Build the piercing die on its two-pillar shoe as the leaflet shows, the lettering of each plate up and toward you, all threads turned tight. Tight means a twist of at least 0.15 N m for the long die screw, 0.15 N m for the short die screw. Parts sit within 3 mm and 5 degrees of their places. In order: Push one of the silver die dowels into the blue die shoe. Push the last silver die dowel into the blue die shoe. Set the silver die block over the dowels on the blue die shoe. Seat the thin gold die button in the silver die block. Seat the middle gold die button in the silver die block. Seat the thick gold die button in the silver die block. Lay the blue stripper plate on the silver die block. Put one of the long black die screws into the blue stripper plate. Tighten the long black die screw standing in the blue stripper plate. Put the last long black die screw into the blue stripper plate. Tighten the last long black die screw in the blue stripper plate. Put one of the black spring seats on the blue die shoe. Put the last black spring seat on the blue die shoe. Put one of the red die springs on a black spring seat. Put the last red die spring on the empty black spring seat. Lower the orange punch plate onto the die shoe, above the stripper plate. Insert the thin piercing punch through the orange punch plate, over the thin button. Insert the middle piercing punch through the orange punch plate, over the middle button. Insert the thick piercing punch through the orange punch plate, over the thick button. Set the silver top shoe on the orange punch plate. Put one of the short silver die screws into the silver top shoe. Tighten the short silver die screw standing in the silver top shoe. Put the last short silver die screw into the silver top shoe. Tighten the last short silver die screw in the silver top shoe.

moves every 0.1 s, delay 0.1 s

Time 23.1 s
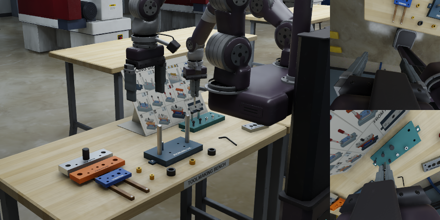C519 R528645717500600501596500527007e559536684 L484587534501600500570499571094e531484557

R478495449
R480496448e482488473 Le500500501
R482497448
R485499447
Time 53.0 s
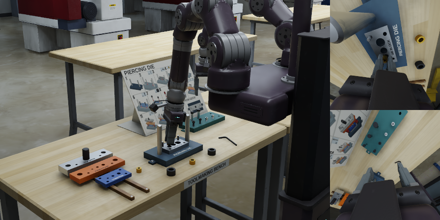C519 R540638701500600500600500507070e562518679 L501668642487599496527500404015e518546621

hold
L500500499
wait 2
L500500497500501501500
L500501495
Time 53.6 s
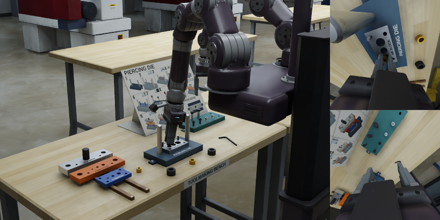C519 R540638702500600500600500507070e562518679 L501668642487599496527500404015e518546621

hold
L501501498
L501502499
L500503499
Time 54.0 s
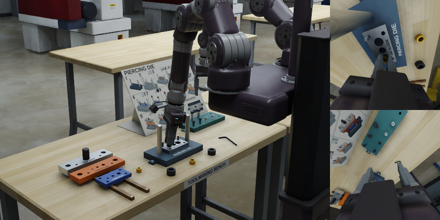C519 R540638701500600500600500507070e562518679 L501669641486599496527500404015e519547620

L500502499
L500503499
hold
hold
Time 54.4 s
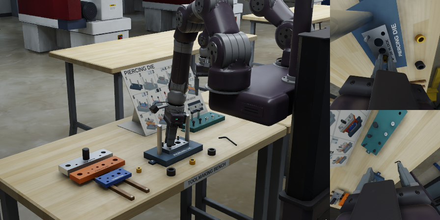C519 R540638701499600500600501507070e562519679 L501669641486599496527500404015e519547620

L500501499
L500499499
L501499499
L502499499
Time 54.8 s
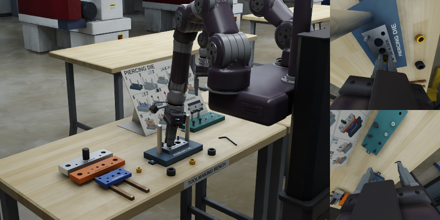C519 R540638702500600500600500507070e562519679 L501669641486599496527500404015e518547620

L503499499
hold
L501500499
L500502499
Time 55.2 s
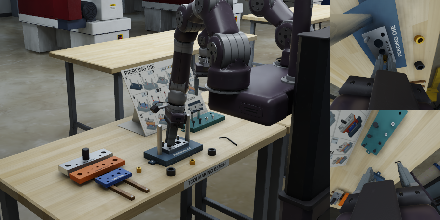C519 R540638701499600500600500507070e562518679 L502669641486599496527500404015e519547620

L500502499500500498500
L500501499501500495500
L500501498502500493500
L499501499502500493500
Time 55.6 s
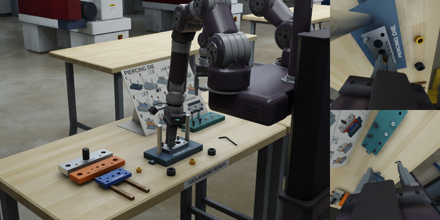C519 R540638702499600500600500507070e562518679 L502670641491600497527500404015e517547622

L499500499502500494500
L499500499502500495500
hold
hold
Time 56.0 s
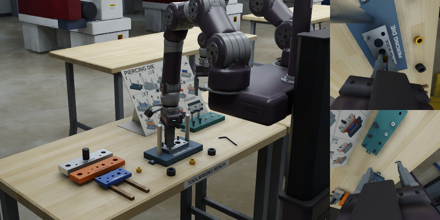C519 R540638702500600500600500507070e562518679 L501671641499600499527500404015e511546625

Le498500502
hold
hold
hold
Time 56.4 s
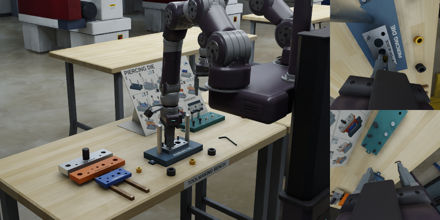C519 R540638701500600500600500507070e562518679 L501671641499600500527500404015e510546625

hold
L500499498
hold
L499499498
hold
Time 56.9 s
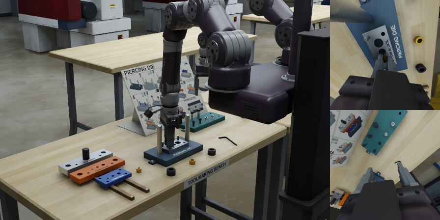C519 R540638702500600500600500507070e562518679 L501671641499600500527500404015e510546625

hold
L499495498
L500491498
L500488498
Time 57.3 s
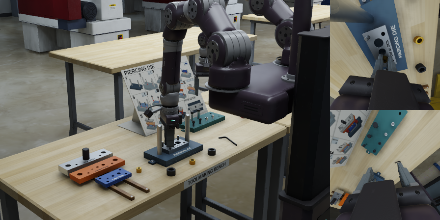C519 R540638702499600500600501507070e562518679 L501670641499600500526500404015e510545625

L499489498500500501500
L500494498499500504500
L500498499498500508500
L500500500497500508500
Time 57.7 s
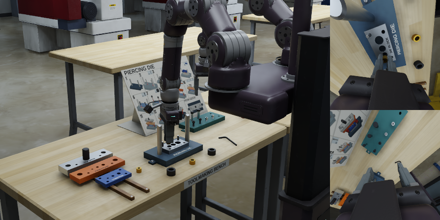C519 R540638701500600500600500507070e562518679 L501666640497600499527500404015e511542624

L500500499498500507500
L500500499499500505500
hold
L500500499500500501500
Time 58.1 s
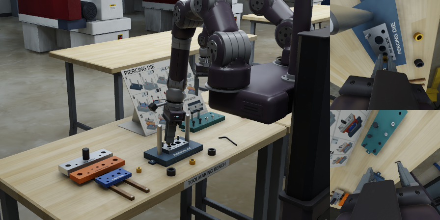C519 R540638702500600500600500507070e562518679 L501667641487599496526500404015e517544621

hold
hold
hold
hold
L501501499
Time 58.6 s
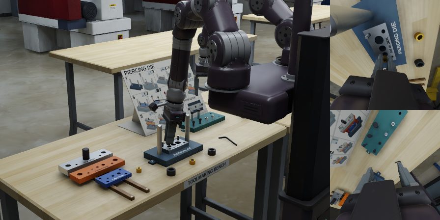C519 R540638701500600500600500507070e562518679 L500667641486599496526500404015e518544621

L502503499500500499500
L502503499
L501502499
L500501499
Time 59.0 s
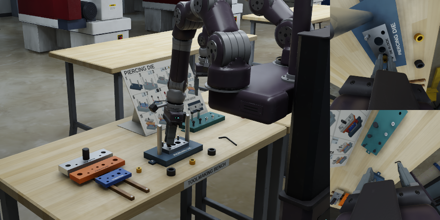C519 R540638701500600500600500507070e562518679 L501668641487599496526500404015e517545622

L500502499
L500502499
L501502499
hold
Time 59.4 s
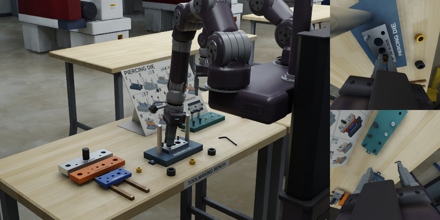C519 R540638701500600500600500507070e562518679 L501669641487599496526500404015e517546622

hold
L501500499
L502499499
hold
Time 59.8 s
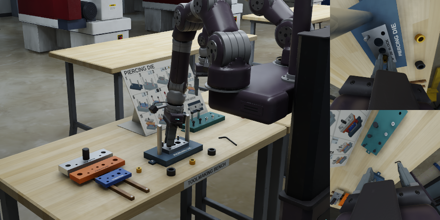C519 R540638701500600500600500507070e562518679 L501669641487599496526500404015e517546622

L503499499
hold
L502500499
hold
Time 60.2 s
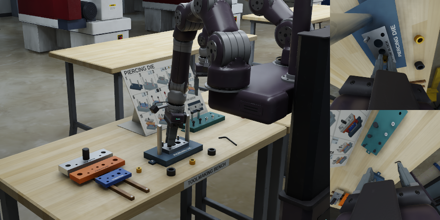C519 R540638701500600500600500507070e562518679 L502669641487599496526500404015e518546622

L501501499500500499500
L500502499501500497500
L500502499501501495500
L500502499501501494500
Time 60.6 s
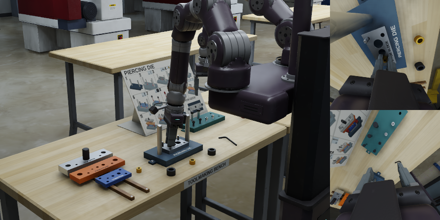C519 R540638701500600500600500507070e562518679 L502670641490599497526500403015e517546623

L499502498502500494500
L499502498502500494500
L498503498502500495500
hold
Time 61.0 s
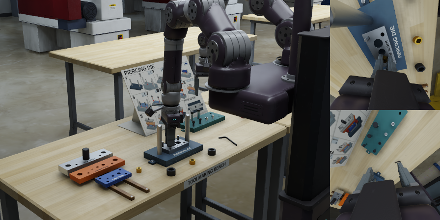C519 R540638701499600500600501507070e562518679 L502670641499600499526500403015e510545627

hold
hold
L499502499
hold
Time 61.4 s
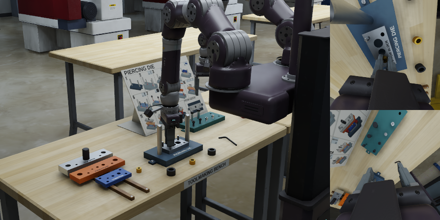C519 R540638701499600500600501507070e562518679 L502670641500600500526500403015e508544627

L500499499
L500497499
L500496499
hold
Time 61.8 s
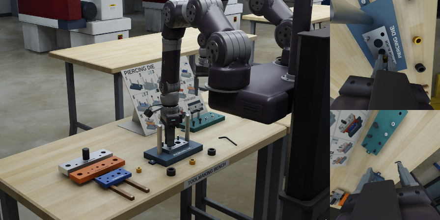C519 R540638702500600500600500507070e562518679 L502670641500600500526500403015e508544627

hold
hold
L501498499
L501499499500500500510
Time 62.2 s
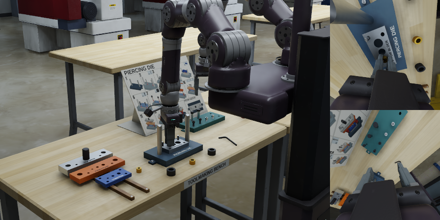C519 R540638702500600500600500507070e562518679 L502670641500600500526500403015e509544627

L500499499500500500508
hold
hold
L501499499
L500495499
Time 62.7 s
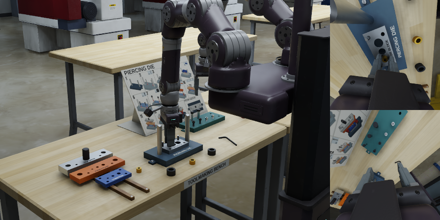C519 R540638701500600500600500507070e562518679 L502669641500600500526500403023e508544627

L500491499500500500477
hold
L499497501
hold
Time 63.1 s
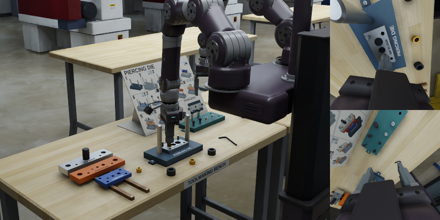C519 R540638701500600500600500507070e562518679 L502667641500600500526500403000e509542627

L500500499
L501503499
L501506498
L501508498
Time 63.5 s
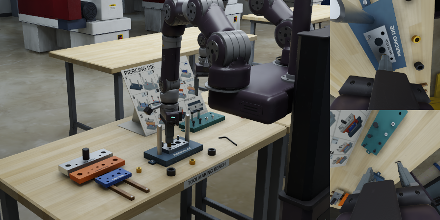C519 R540638702500600500600500507070e562518679 L501668641500600500526500403000e509542627

Re500502500 L501511498e497510506
L501513499
L501516500
L501518499
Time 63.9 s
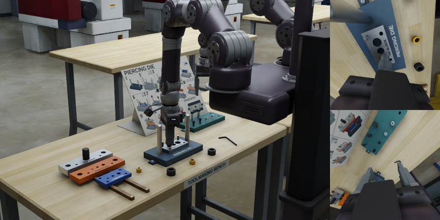C519 R540638701499600500600501507070e562518679 L502669640500600500526500403000e508544628

L501517499
L501514499
L501513499
L501510500
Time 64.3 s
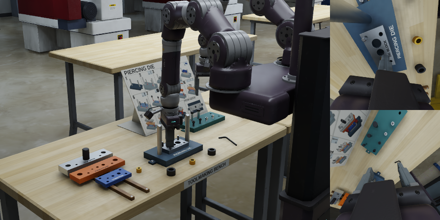C519 R540638701499600500600501507070e562519679 L502671640500600500526500403000e507546628

L500506501
L500505501
hold
hold
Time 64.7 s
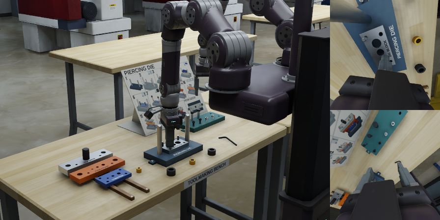C519 R540638701499600500600500507070e562519679 L502671640500600500526499403000e508545628

L500502502
L500499502
L500493501501499501500
L502486496500498500500
L507484482500496500500
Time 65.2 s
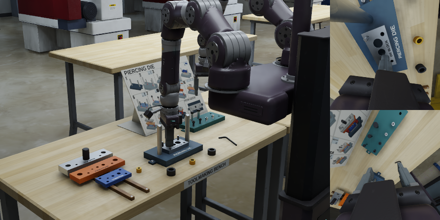C519 R539638702500600500600500507070e562518679 L501670641500600500527500404000e508544628

L510486468500493500535
Re499501501 L510491457500488500500e496489483
L506496451500484500500
L496499450500479500500
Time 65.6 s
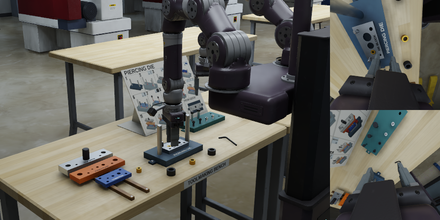C519 R540638701499600500600501507070e562518679 L505665629500600500537500407035e508538623

L485501453500475500500
L472503463500473500500
L460504473499474500500
L453505484499478500500
